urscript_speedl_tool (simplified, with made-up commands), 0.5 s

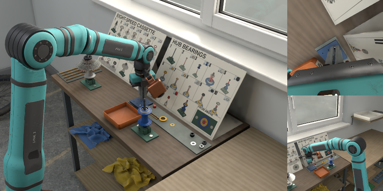R -7 847 1311, 0 100 0, 95 0 32, 5. Camera 873, 0 54 84, 100 0 0

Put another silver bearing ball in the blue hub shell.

speedl(in_tool([-0.099, -0.001, -0.102, 0.00, 0.00, -0.35]), a=5)
rq_move(241)
